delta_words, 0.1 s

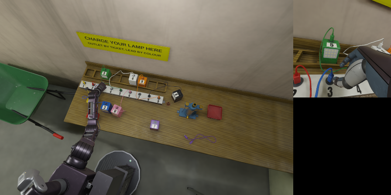R -416 1277 626, -26 87 42, 64 -16 75, 17, tips 12 19 104, 13 60 105, 6 37 61, -9 35 54, -18 33 49. Base. Camera 1387, -1 93 37, 100 1 0

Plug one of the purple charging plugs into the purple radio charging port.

R left 2 up 23 near 8 tipnear 1 ccw 10 tipright 4 close 1t500500500i500500500m500499501r500500500l500500500
